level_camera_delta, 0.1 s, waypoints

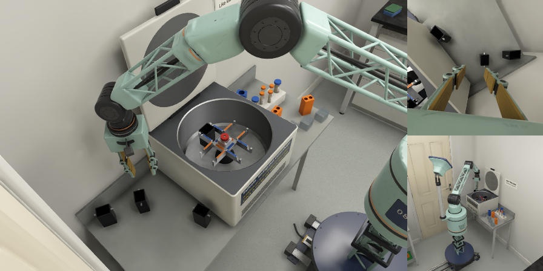R -281 931 632, 2 100 0, -100 2 -9, 62. Base. Camera 1167, -5 77 64, 100 6 0

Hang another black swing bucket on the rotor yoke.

R473544483499487503500 B500500500
